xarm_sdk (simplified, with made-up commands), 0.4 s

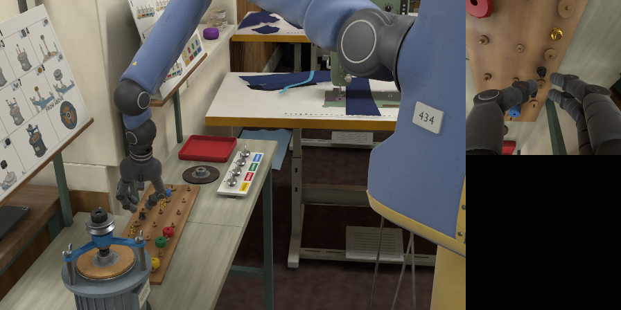R 339 -818 58, -7 -30 -95, 81 -58 12, 18, tips 0 -21 176, 15 19 178, -15 19 178. Base. Camera 1062 538 936, -55 -71 -44, -78 63 -4
arm.set_servo_cartesian([338.9, -817.7, 58.4, 172.5, 16.5, 52.4])
arm.set_gripper_position(99)
arm.move_thumb(0.0, -21.1, 176.5)
arm.move_index(15.2, 19.2, 178.1)
arm.move_middle(-15.2, 19.0, 178.2)
base.move(0.0, 0.0, 0.0)

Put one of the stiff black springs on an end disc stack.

arm.set_servo_cartesian([339.7, -817.4, 56.7, 172.3, 16.6, 52.4])
arm.set_gripper_position(100)
arm.move_thumb(0.0, -21.1, 175.8)
arm.move_index(15.2, 19.8, 178.3)
arm.move_middle(-15.2, 19.2, 178.5)
